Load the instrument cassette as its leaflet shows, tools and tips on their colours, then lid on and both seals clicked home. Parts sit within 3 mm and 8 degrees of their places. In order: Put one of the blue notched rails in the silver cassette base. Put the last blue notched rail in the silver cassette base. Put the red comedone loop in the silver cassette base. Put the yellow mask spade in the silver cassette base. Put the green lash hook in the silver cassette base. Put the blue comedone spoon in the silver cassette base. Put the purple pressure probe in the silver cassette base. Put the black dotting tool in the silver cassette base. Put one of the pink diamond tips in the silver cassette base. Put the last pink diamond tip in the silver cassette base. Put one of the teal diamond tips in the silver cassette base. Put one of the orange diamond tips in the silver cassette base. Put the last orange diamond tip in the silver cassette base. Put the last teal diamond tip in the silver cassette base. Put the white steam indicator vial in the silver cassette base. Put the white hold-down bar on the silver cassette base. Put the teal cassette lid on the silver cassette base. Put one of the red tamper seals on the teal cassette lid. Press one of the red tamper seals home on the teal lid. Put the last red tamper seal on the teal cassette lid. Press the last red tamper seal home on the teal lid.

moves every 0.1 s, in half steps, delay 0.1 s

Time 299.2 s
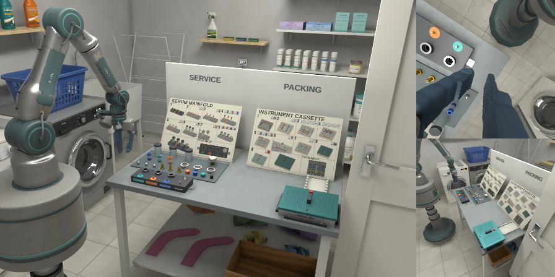C522 R404669618500600500401500511022e376526573

B473544511
B475541510
B477537509
B480532508
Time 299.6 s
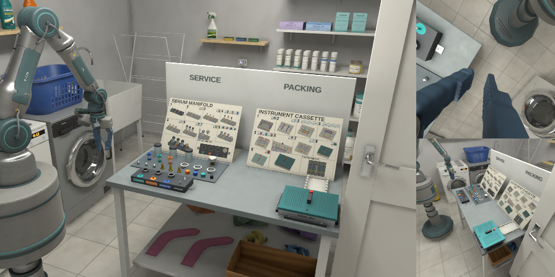C522 R380669623500600500400500508022e352526578

B482528507
B485524506
B488519505
B491514503
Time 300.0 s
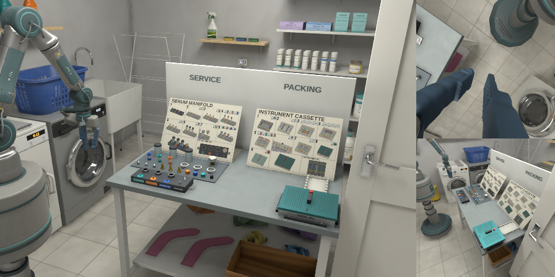C522 R364669625500600500400500506022e337526580

B494510502
B497506501
hold
hold
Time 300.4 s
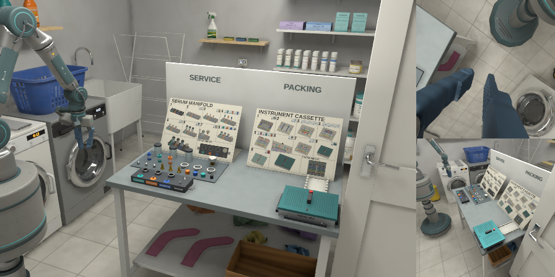C522 R360669626500600500400500505022e331526581

hold
B501501500
B503502500
B505504499
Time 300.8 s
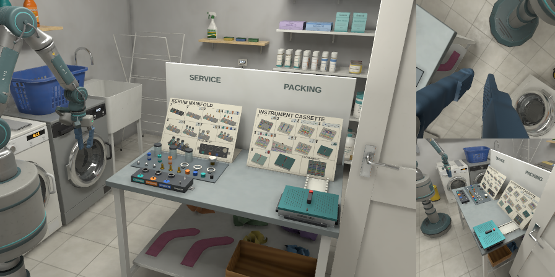C522 R360669626500600500400500505022e331526581

B508505498
B512507498
B515509497
B517512497
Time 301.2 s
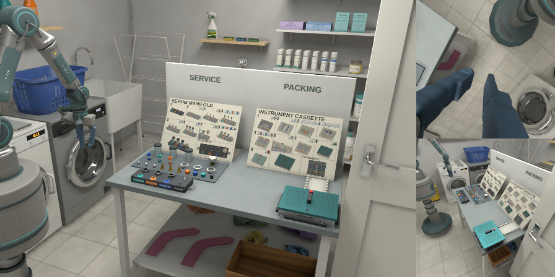C522 R361669631500600500400500506022e332526585

B520514496
B523515496
B526516495
B528518495
